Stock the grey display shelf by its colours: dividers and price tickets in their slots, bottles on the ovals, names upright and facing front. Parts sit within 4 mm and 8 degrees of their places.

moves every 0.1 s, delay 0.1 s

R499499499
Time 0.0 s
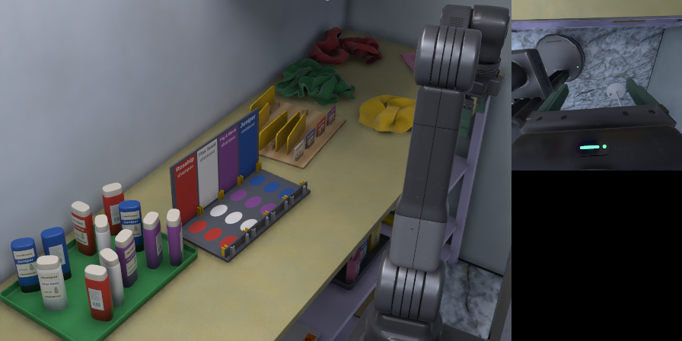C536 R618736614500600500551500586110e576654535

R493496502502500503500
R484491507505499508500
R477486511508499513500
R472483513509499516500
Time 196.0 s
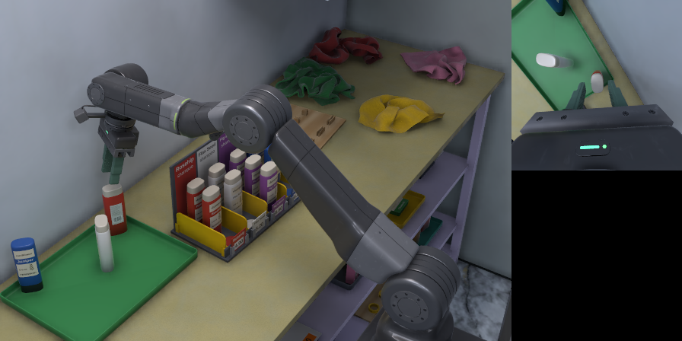C536 R417768611477597488455500589042e500697557

hold
R501507500
R502516500
R502520500
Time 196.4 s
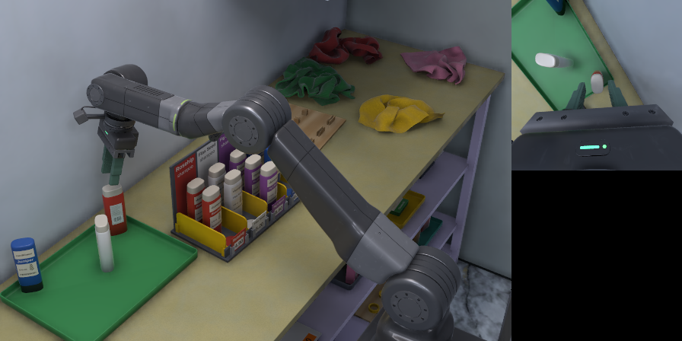C536 R417771610477597488455500589042e500697557

R501518500
R501512500
R501506499
hold
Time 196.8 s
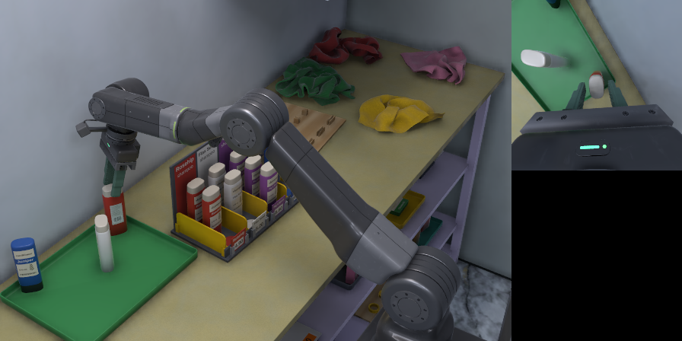C536 R417777611477597488455500589042e499699558

hold
R501499500500500501481
hold
hold
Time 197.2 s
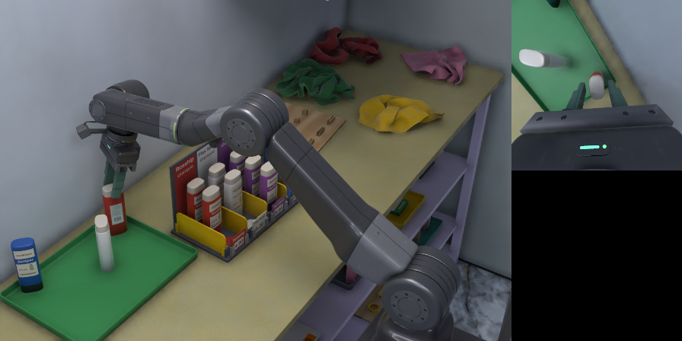C536 R417778611477597488455500589042e499698558

hold
hold
hold
hold
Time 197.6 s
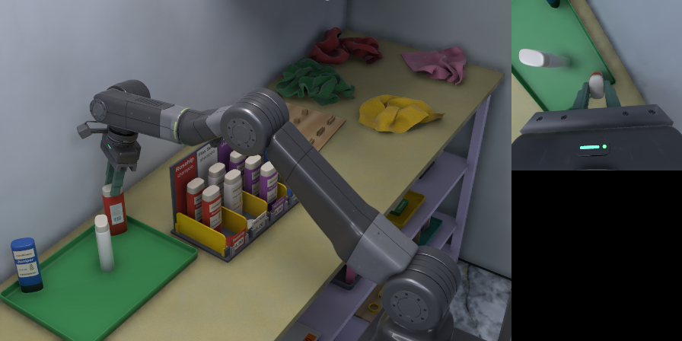C536 R417778611476596488455500589026e499698558

R501499499500500500496
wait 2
R501489500500501500500
R501479500500503500500
R501473500500509500500
R501472499500515500500
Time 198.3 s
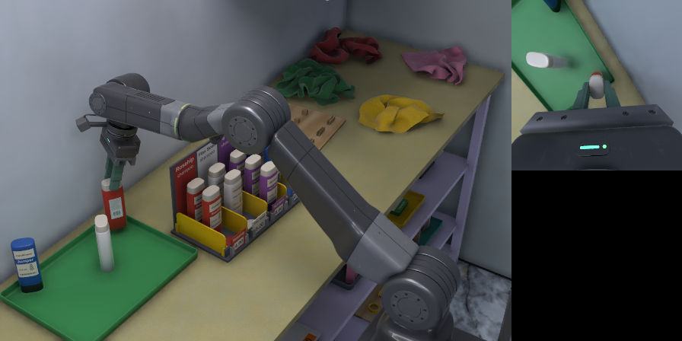C536 R417771611476597490461500592026e501696557

R503472498500518500500
R505472496500519500500
R507474493500519500500
R510475491500518500500
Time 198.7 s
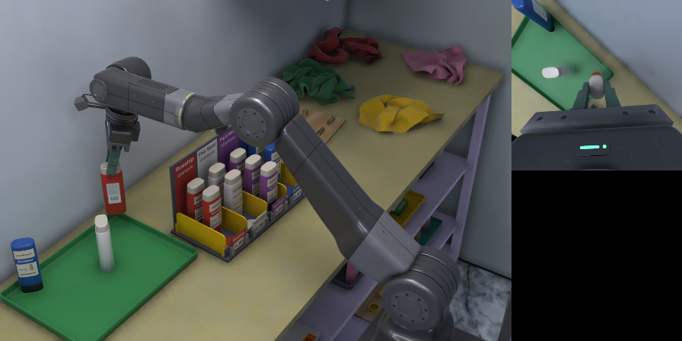C536 R419759609474597497488500599026e505688552

R513478489500518500500
R515481487500519500500
R516484484500519500500
R517486483500518500500
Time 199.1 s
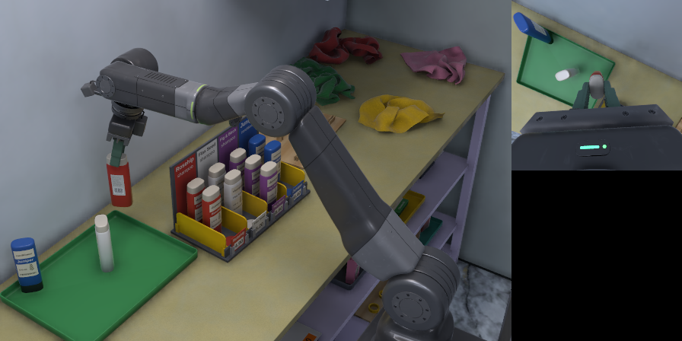C536 R425751604474597505517500599026e512678545

R518489482500518500500
R519492482500519500500
R520494482500519500500
R520495481500518500500
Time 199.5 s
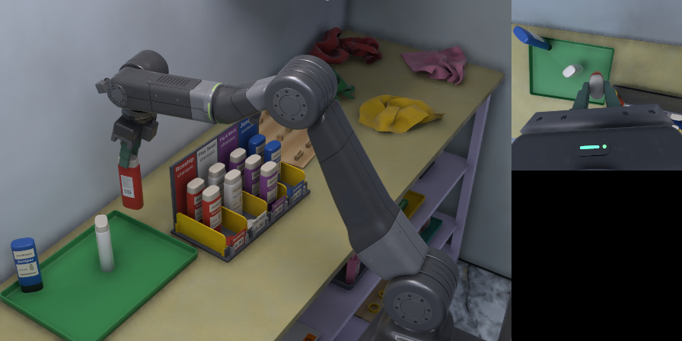C536 R433748596477596512544500590026e521670537

R521496482500518500500
R522496483500519500500
R523497484500519500500
R523497484500518500500
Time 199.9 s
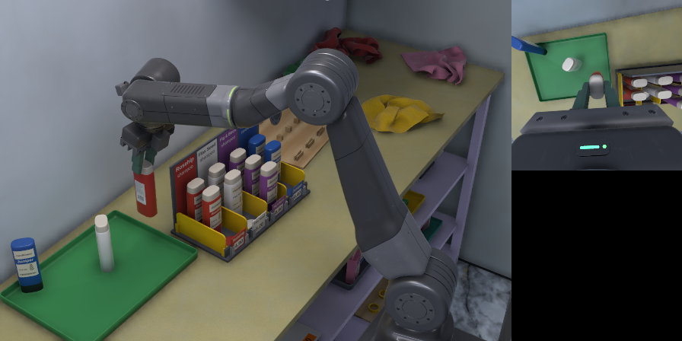C536 R442747588481596518568500573026e529664530

R525497486500518500500
R526498488499519500500
R527498491499519500500
R528499494500519500500
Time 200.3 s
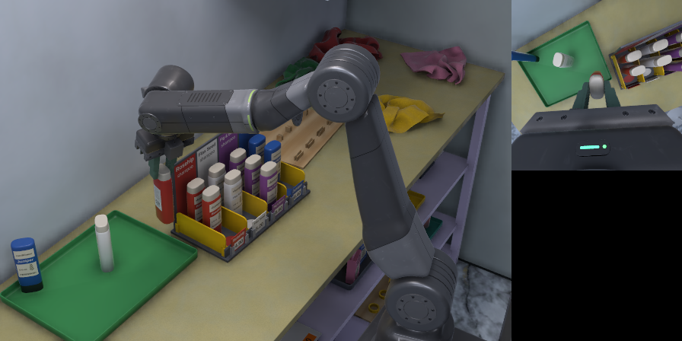C536 R452746584486597522584500554026e535661527

R529499497500518500500
R529500500500518500500
R528501504500519499500
R528502506500519499500
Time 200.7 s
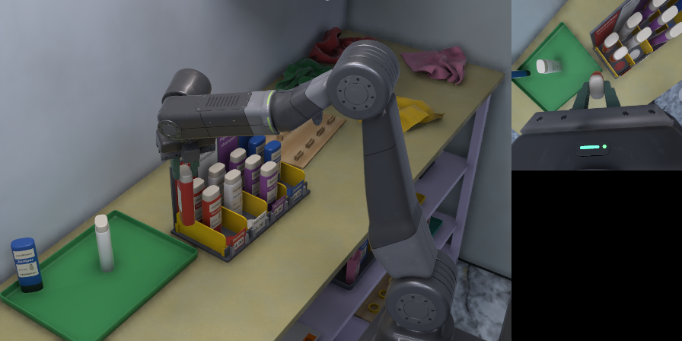C536 R465747583494597525597500525026e543657524

R528502508500519500500
R527503510500518500500
R525506511500518500500
R523508513500519500500
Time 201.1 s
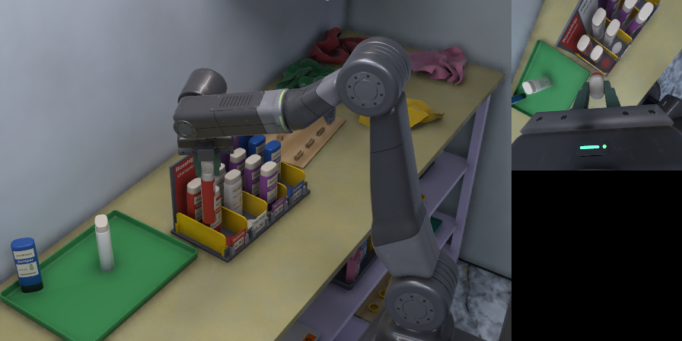C536 R477749588501597526600500497026e546657524

R519511515501519500500
R514515516501518500500
R508519515500518500500
R505521514500519500500
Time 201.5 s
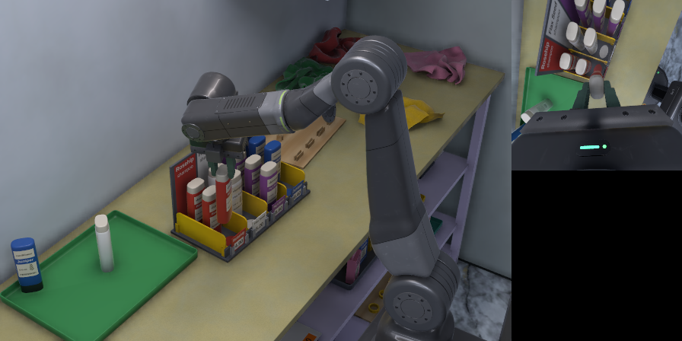C536 R483756595508597525595500468026e543658529

R503523510500519500500
R503524506500518500500
R502521503500515500500
R502517501500512500500
